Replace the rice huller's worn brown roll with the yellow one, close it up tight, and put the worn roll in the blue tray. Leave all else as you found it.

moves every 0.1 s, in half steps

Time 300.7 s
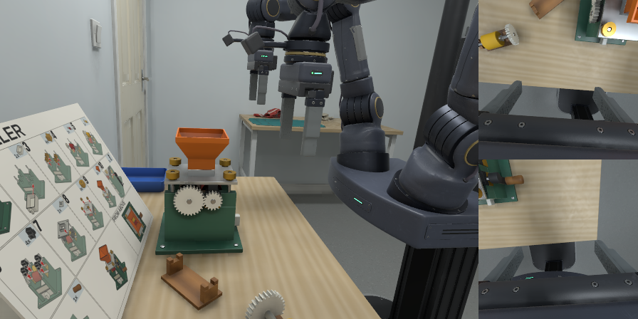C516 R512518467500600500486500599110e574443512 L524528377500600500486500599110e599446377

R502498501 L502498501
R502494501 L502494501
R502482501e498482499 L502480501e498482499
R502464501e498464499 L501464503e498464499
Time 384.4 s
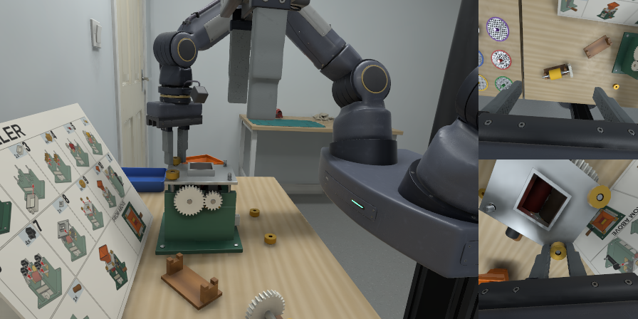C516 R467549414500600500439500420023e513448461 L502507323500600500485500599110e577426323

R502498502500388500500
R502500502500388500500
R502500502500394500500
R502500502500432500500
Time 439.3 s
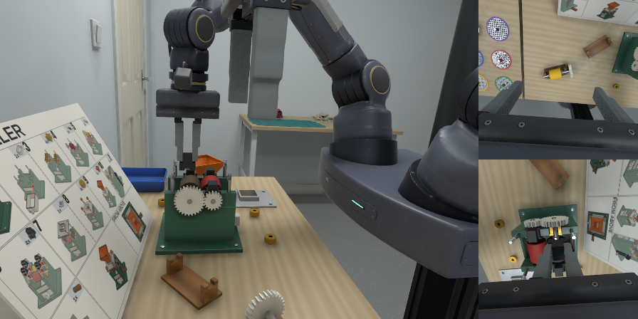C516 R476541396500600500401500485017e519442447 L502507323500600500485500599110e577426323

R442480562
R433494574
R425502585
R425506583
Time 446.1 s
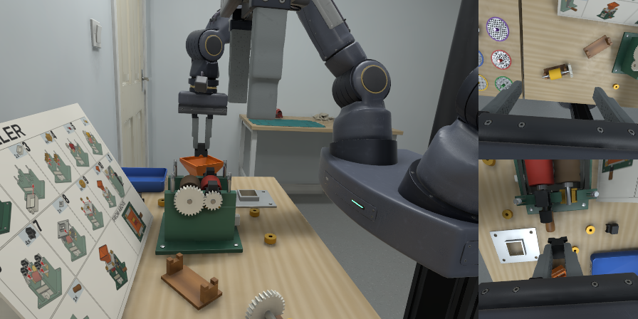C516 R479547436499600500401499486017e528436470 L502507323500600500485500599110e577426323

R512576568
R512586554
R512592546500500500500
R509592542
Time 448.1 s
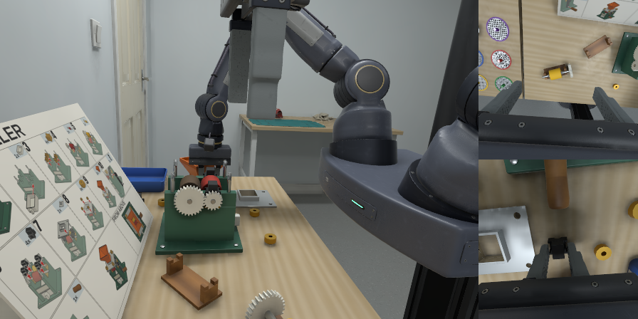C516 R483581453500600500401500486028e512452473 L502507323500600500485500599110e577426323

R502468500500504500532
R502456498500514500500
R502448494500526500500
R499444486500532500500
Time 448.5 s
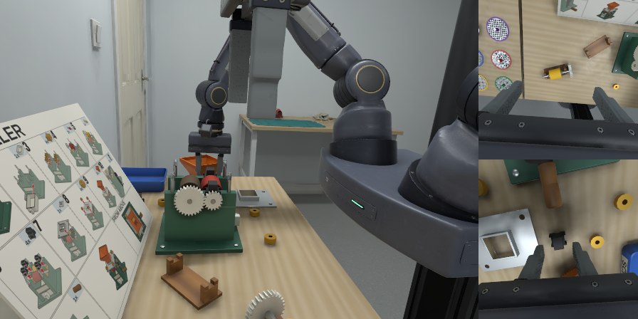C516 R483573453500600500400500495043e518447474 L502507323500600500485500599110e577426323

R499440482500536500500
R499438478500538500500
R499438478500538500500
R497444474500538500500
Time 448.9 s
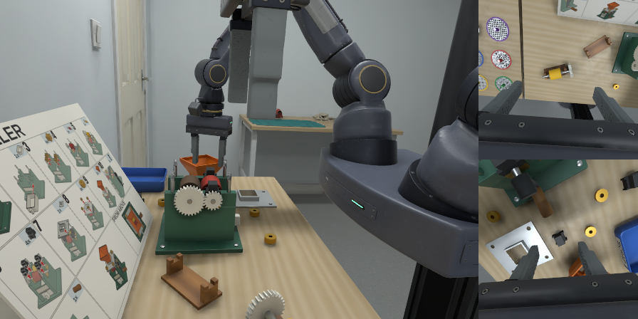C516 R482558448500600500403500526060e525439471 L502507323500600500485500599110e577426323

R497450470500538500500
R497456464500536500500
R499462462500530500500
R499472468500524500500
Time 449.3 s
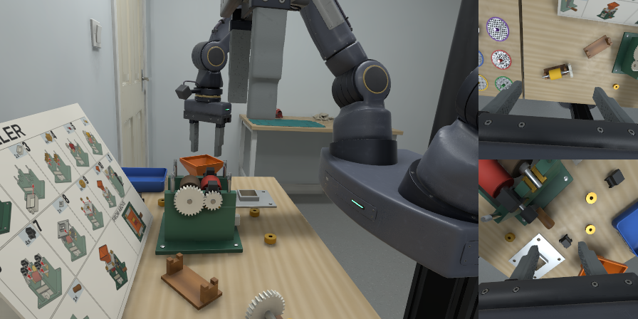C516 R481549440500600500413500549060e529435467 L502507323500600500485500599110e577426323

R499480472500520500500
R497482466500522500500
R496480456500528500500
R494480446500534500500
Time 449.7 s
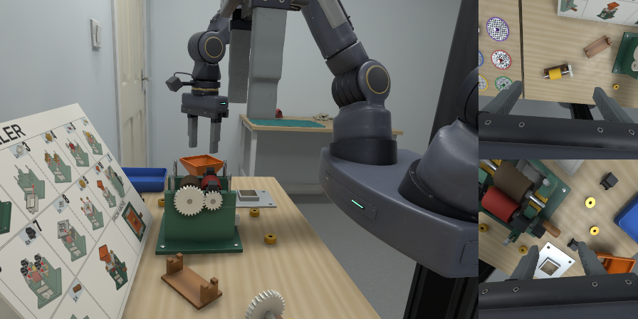C516 R480545432500600500424500565060e530434462 L502507323500600500485500599110e577426323

R496486442500536500500
R496492440500536500500
R496496440500538500500
R494498438498538500500
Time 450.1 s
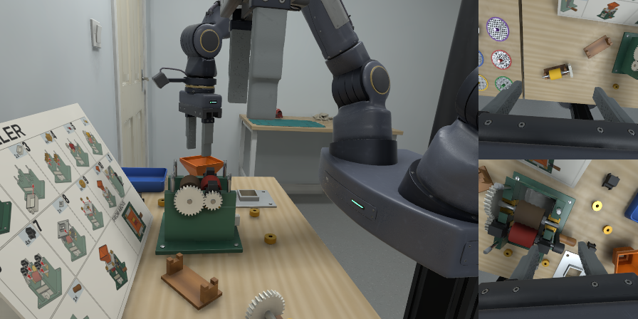C516 R479544419500600501445500583060e528434453 L502507323500600500485500599110e577426323

R494498436498538500500
R496500440500536500500
R496502444500536502500
R497514460500534502500
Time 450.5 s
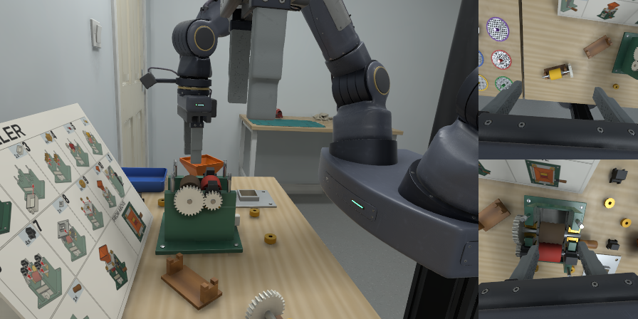C516 R477544406500600500469499595060e527436443 L502507323500600500485500599110e577426323

R499528476500530500500
R500538490498524500500
R500542498498518500500
R502540502500510500500
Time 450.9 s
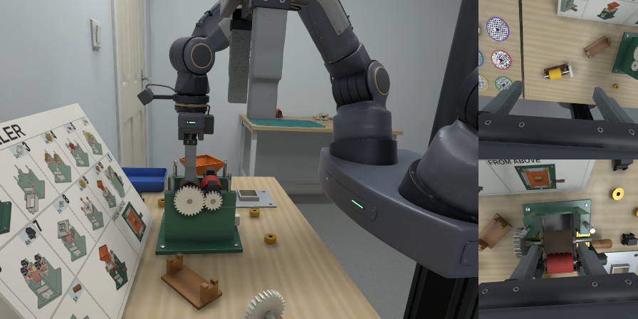C516 R477553404500600500485500599060e524440437 L502507323500600500485500599110e577426323

R502534502
R502520502
hold
hold
R502498502500500500460
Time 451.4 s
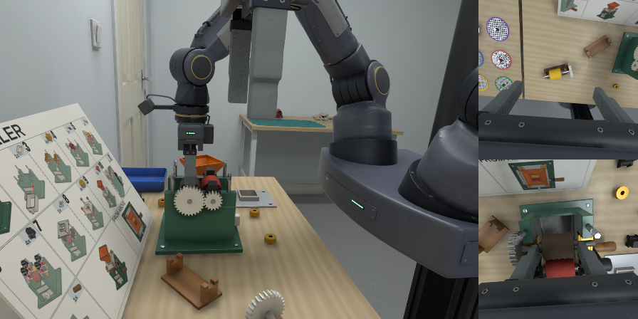C516 R477557404500600501486499599060e522442435 L502507323500600500485500599110e577426323

R502498502500500500460
R502498502500500500460
hold
R502498500498500500460
R502498500498500500490
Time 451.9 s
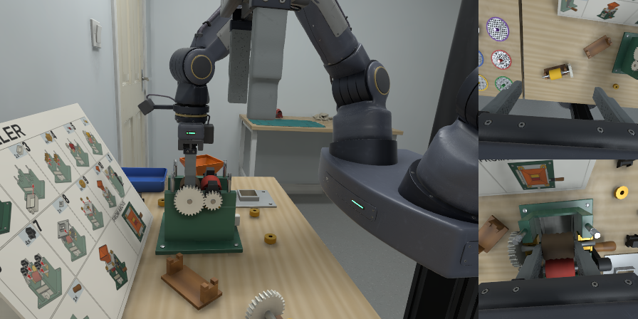C516 R477557404500600500486500599048e522442436 L502507323500600500485500599110e577426323

R502498500500500500490
R502498500500500500490
hold
R500498502
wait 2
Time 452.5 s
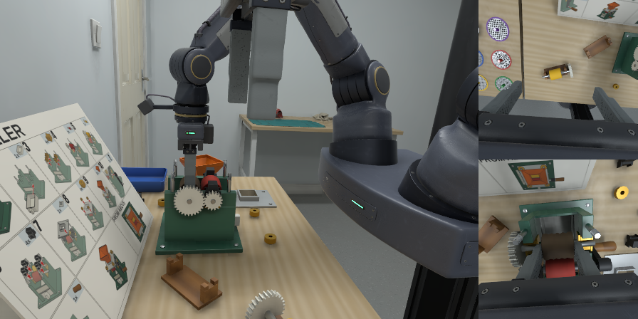C516 R477557404500600501486499599047e522442435 L502507323500600500485500599110e577426323

hold
R502482502
R502466502
R502454500500502502500
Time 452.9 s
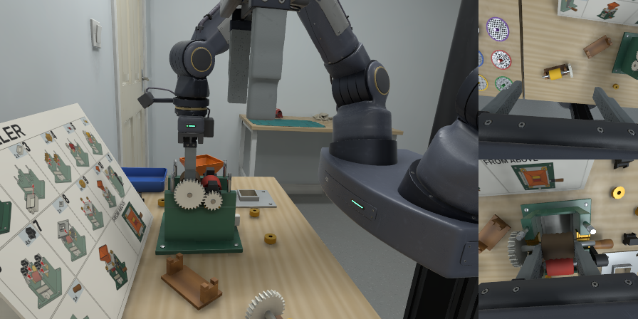C516 R477552404500600500486500599047e523440437 L502507323500600500485500599110e577426323

R502446500500506502500
R500434502498518500500
R498428506498528500500
R491434516500534502500
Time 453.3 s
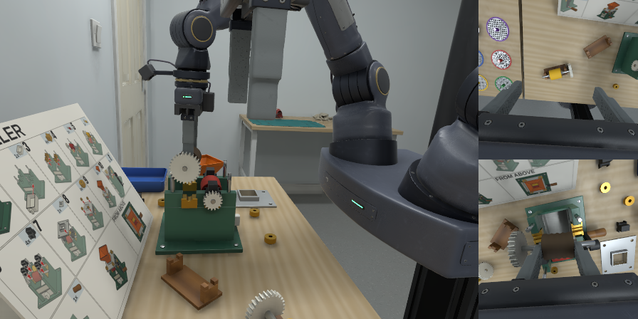C516 R477541405500600500498500600047e529435440 L502507323500600500485500599110e577426323

R481448529500536502500
R468472549500536502500
R456488564498536502500
R452496570498538502500
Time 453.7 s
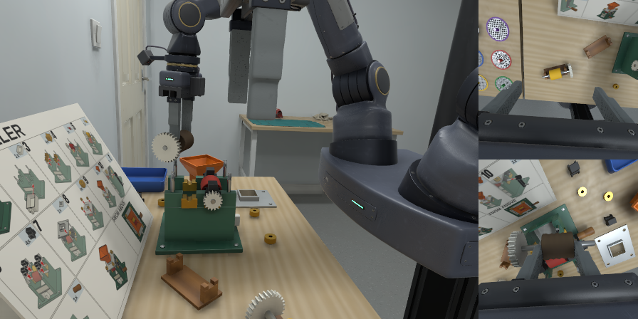C516 R469534415498600500527501596047e531433443 L502507323500600500485500599110e577426323

R449498574498538502500
R449502576498538502500
R449506576500538502500
R453512572500538502500
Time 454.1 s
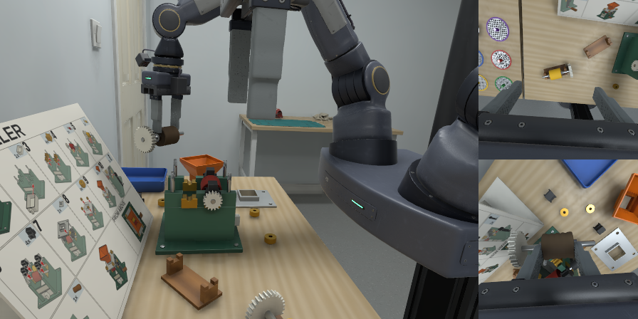C516 R457535431497600500554501584047e526436447 L502507323500600500485500599110e577426323

R456520566498536502500
R456530564498536502500
R458536562498538502500
R458540562498538502500
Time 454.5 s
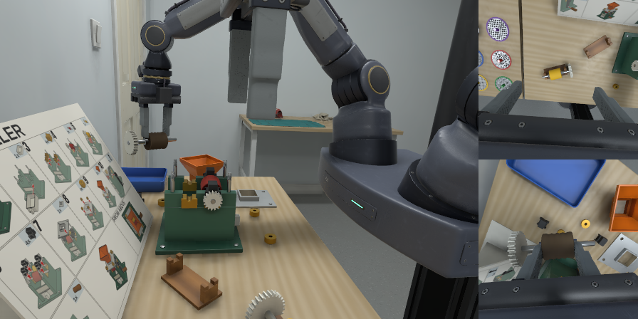C516 R448542445497600499575503566047e518443449 L502507323500600500485500599110e577426323

R458542564498538502500
R458542562498536502500
R456542562498536504500
R458542562498536504500
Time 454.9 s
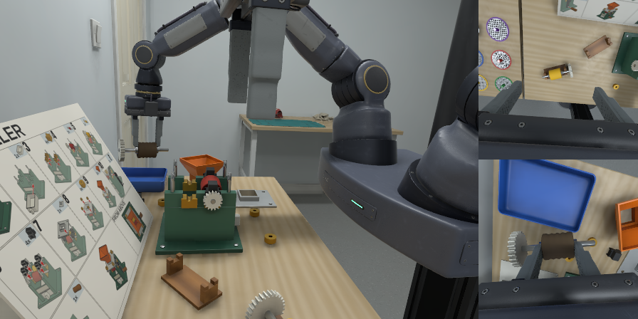C516 R438552458495600499590505543047e510452453 L502507323500600500485500599110e577426323

R460542561498538502500
R460540559498536502500
R462538555498534502500
R475528537498524502500
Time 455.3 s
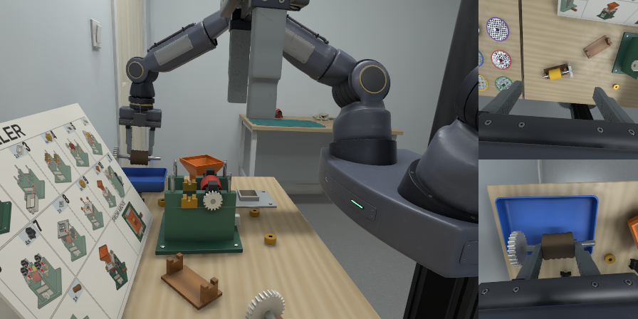C516 R429562470494600499598506518047e502465457 L502507323500600500485500599110e577426323

R487520520500516502500
R496508508
hold
hold
hold
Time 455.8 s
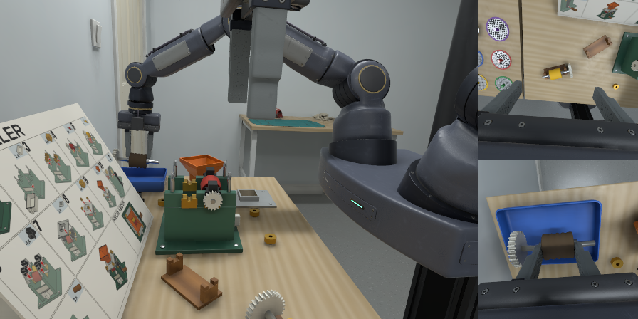C516 R428564472494600500599506514047e500468458 L502507323500600500485500599110e577426323

hold
hold
R502494498
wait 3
R500514498
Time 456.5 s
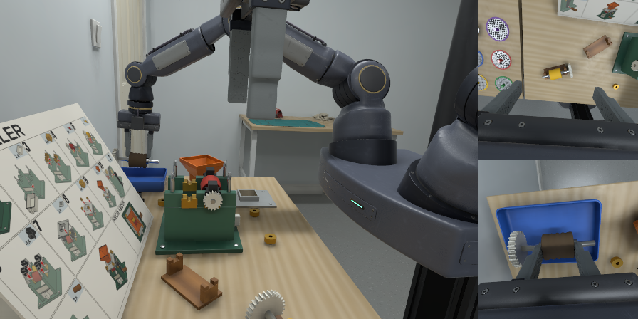C516 R428563472494600500599506514047e500468458 L502507323500600500485500599110e577426323

R500532498
R500546496
R498546496
R500536498
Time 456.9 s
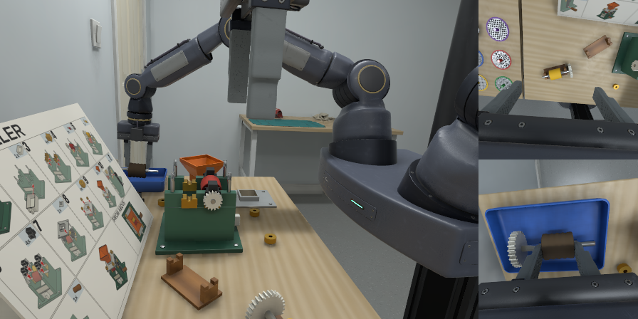C516 R428572471494600500599506514047e498474458 L502507323500600500485500599110e577426323

R500524500498500502515
R502510500
R502500500500500500500
R502498500
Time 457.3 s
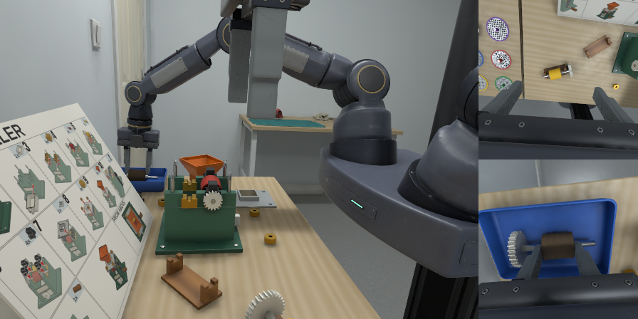C516 R428576471494600499599506514051e497476458 L502507323500600500485500599110e577426323

hold
hold
hold
hold
R502484500500498500500 L508514500500498500460
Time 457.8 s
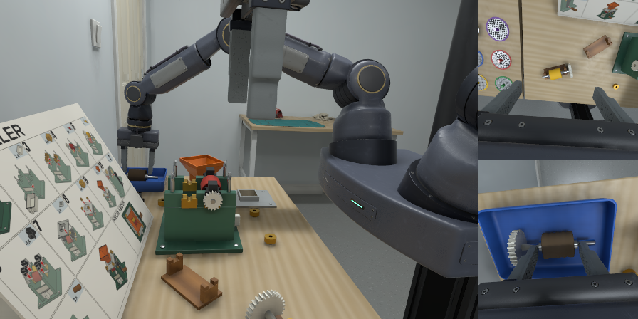C516 R428576471494600499599506514062e497476458 L502507323500600500485500599110e577426323

R502470500500496500500 L514532501500494500460
R502466500500486500500 L522556501500490500460
R504472500502474500466 L528574501500488500460
R508478498502466500500 L532584501500486500468
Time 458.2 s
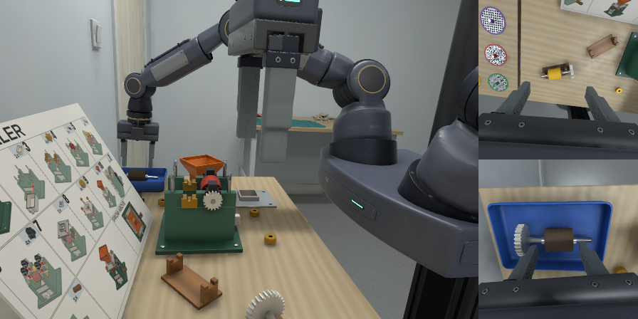C516 R428570471494600499597506524062e498473459 L506519323501600500478500598077e576426323

R516482495502464500500 L534590501500484502500
R522486493502464500500 L536590503500484502500
R526490491502462500500 L536592503500484500500
R528492491502462500500 L534590501500484500500
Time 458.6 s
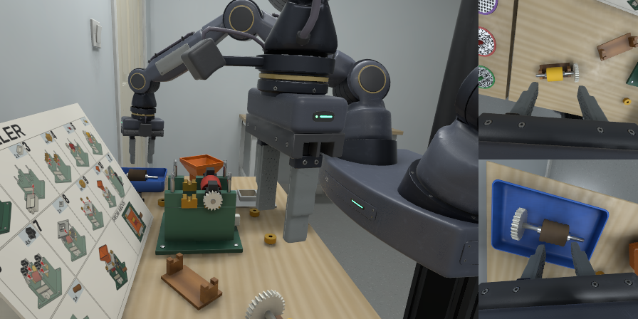C516 R432567469494600499587506550031e501467460 L513538324500600500467500594060e572428322

R528494491502462500500 L534590503500484500500
R528492491502462498500 L534584503500484500500
R530492493502462498500 L530578501500486500500
R530492493502462500500 L524560501500490502500
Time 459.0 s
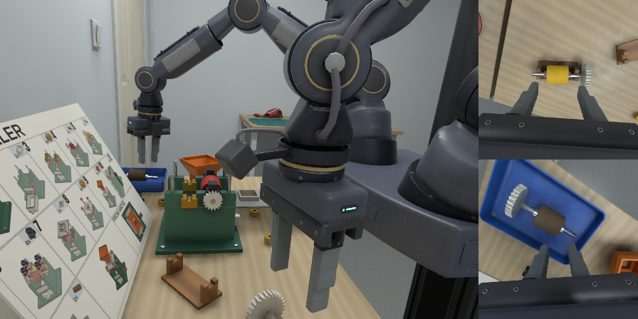C516 R437566468495600499569504572028e504462461 L519557324501600500456500590060e561432320

R528494493502464500500 L516538501500494502500
R530492491502462500500 L510518502500496500500
R530492491502462500500
R528492491502462500500
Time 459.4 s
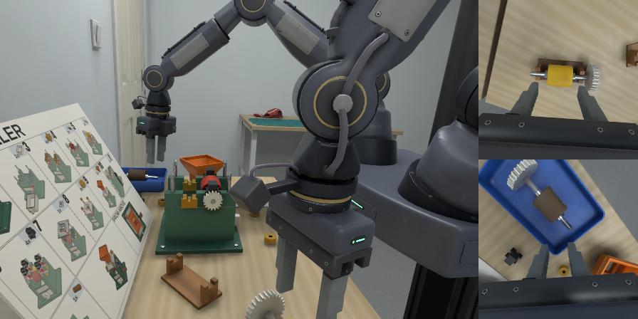C516 R443565466495600499546503589028e507457463 L521563324500600500453500588060e557434320

R528494491502464498500
R528494491502462498500
R528492493502462500500
R530494493502464500500
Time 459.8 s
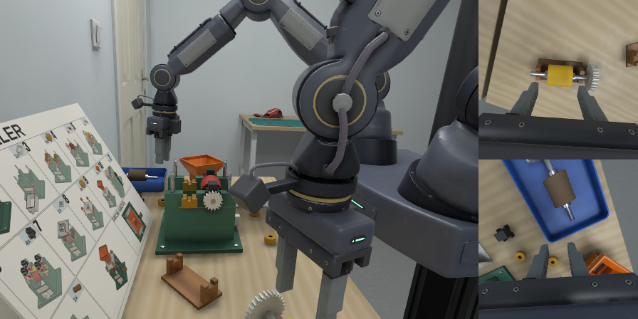C516 R449564464496600499519501598028e510453465 L521563324500600500453500588060e557434320

R530494493502464500500
R528496491502462498500
R528494491502462498500
R530496491500462500500
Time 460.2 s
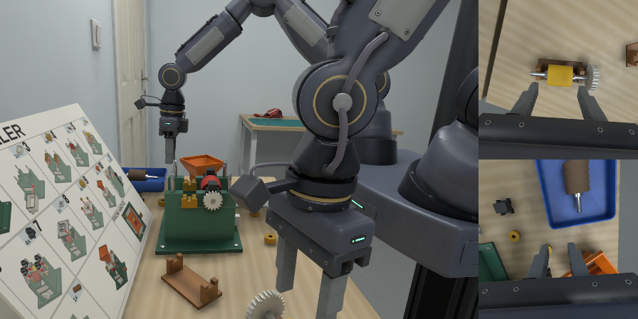C516 R455563462497600500491500600028e513450466 L521563324500600500453500588060e557434320

R530496493500462500500
R530496493502462500500
R528496491502464500500
R530496491500462498500
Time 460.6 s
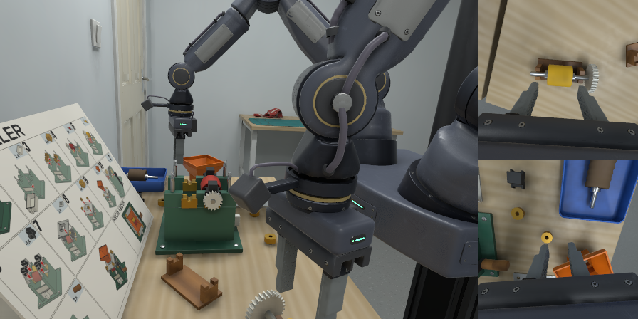C516 R460562460497600500464499593028e516447469 L521563324500600500453500588060e557434320

R530498491500462498500
R530498491500462500500
R530498491502464500500
R530498493502462500500
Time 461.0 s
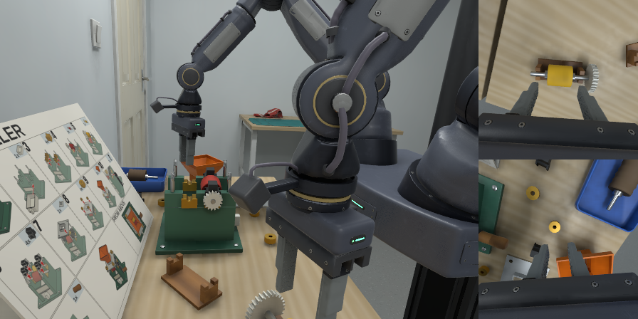C516 R467562458498600499439499579028e519445471 L521563324500600500453500588060e557434320

R528498491500462500500
R530500491500462498500
R530500491500464498500
R528498491502464500500
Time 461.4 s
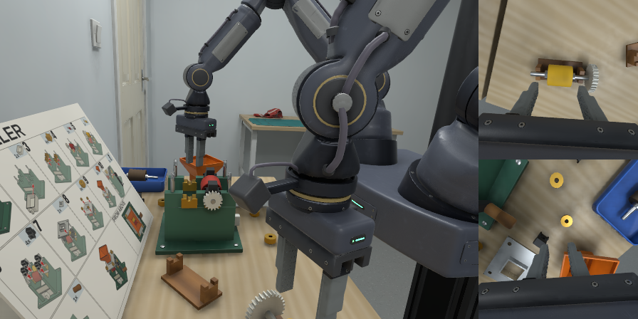C516 R472562456499600499419500559028e521443473 L521563324500600500453500588060e557434320

R528498493502462500500
R528498491500462500500
R526500493500462500500
R520502495500462498500
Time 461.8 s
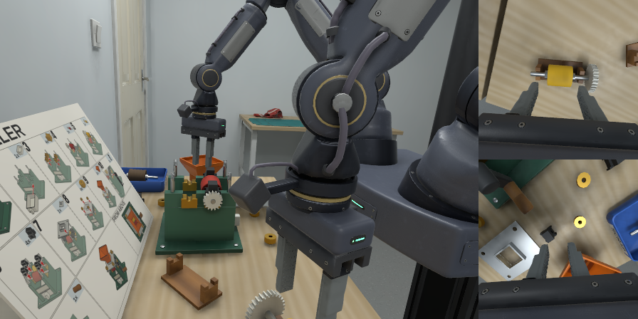C516 R477562455499600499407499538028e523442474 L521563324500600500453500588060e557434320

R516504495502462498500
R518510495502462500500
R520516493500462500500
R516520495500464500500
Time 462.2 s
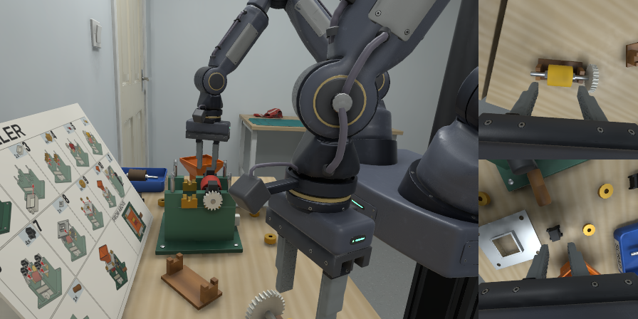C516 R481565453500600500400500507028e522443476 L521563324500600500453500588060e557434320

R510522500500466498500
R504518500500474500500
R502512500500484500500
R502504500500492500500
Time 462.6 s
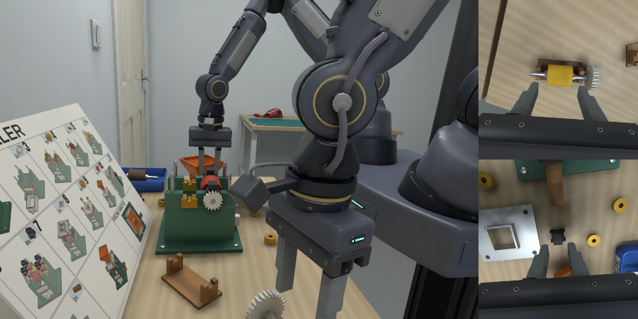C516 R482569453500600500401500487028e520445477 L521563324500600500453500588060e557434320

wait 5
L502498500
hold
hold
hold
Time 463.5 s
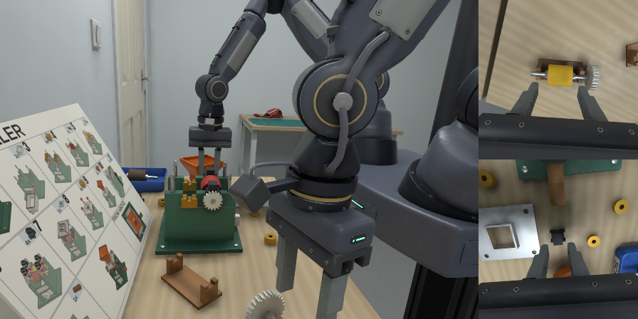C516 R482569453500600500401500486028e520445477 L521562324500600500453500588060e557434320

R502500500 L502512502
L502528504
L500540504
L500544502
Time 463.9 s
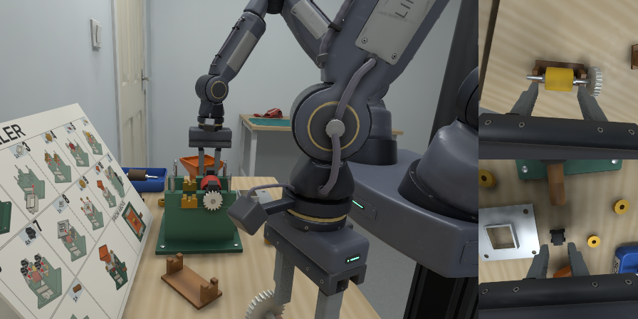C516 R482569453500600500401500486028e520446477 L521569325500600500453500588060e552437321

L502538502
L502528500
L502516500
hold
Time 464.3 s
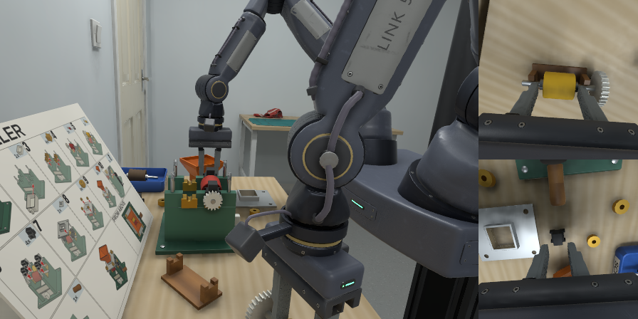C516 R482569453500600500401500486028e520445477 L521575325500600500453500588060e546441321

hold
L502498500500500500460
L502498500500500500460
L502500500500498500460
hold
L502498502500500502460
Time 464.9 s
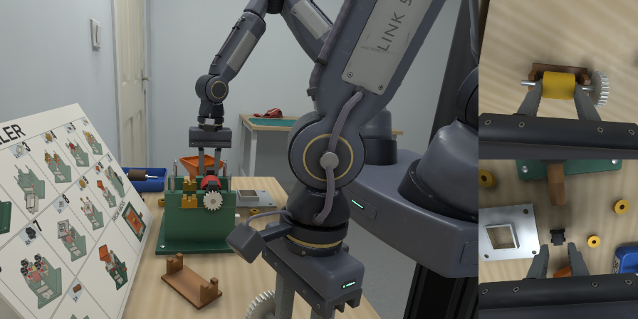C516 R482569453500600500401500486028e520445477 L521575325500600500453500588048e545441321

L502498500500502502490
L502498500500500500490
L500498500500500500490
hold
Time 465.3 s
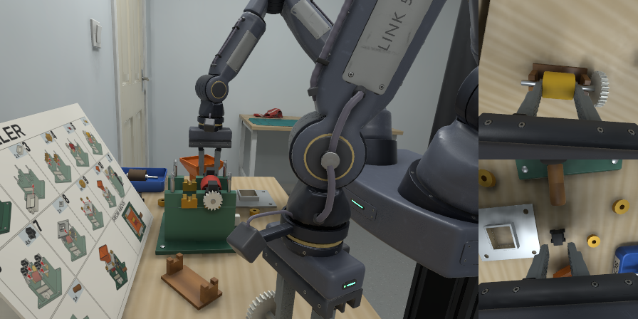C516 R482569453500600500401500486028e520445477 L521575325500600500453500588048e545441321

hold
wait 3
L502484500
L502468500500504500500
L502460502500516500500
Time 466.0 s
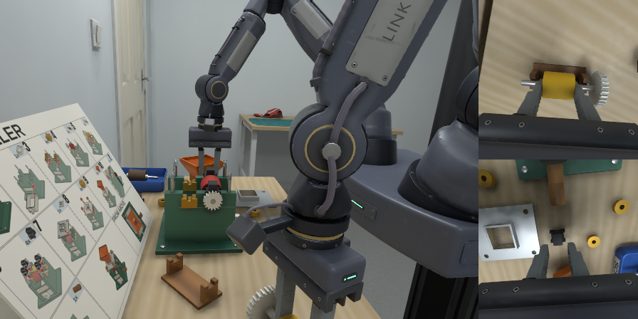C516 R482569453500600500401500486028e520445477 L521572325500600500454500589048e548439321

L502456502500526500500
L496452508500534500500
L493454514500536500500
L489464520500538500500
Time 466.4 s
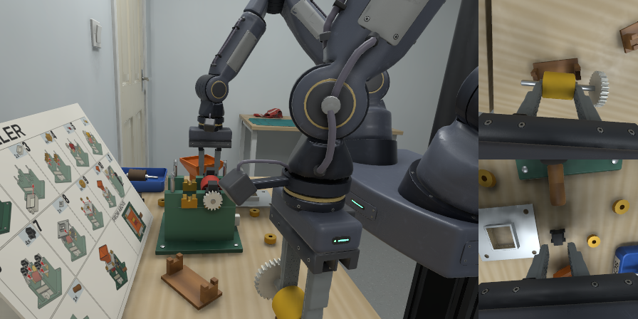C516 R482569453500600500401500486028e520445477 L521563326500600500473500596048e557435320

L487476524500538502500
L485478531500538502500
L483478535500538500500
L481476537500538500500
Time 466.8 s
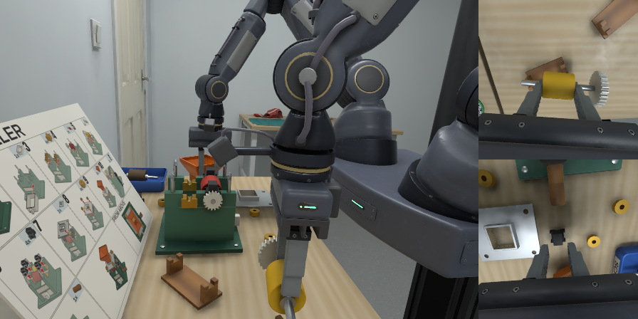C516 R482569453500600500401500486028e520446477 L517558332500600500505500600048e558433321

L481476537500538500500
L481476537500538500500
L481476539500538500500
L481478537502538500500
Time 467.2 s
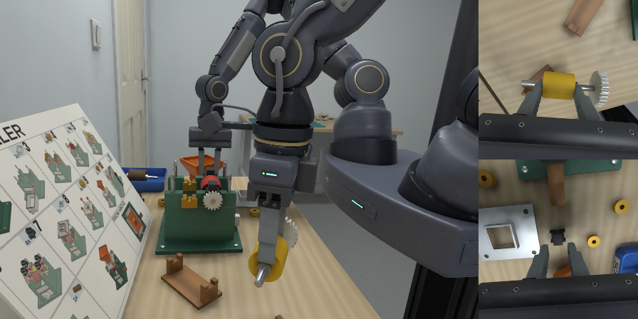C516 R482569453500600500401500486028e520445477 L513554339500600500529500596048e558433322

L481476537502538500500
L481476537500538500500
L481476537500538502500
L481476537500538500500
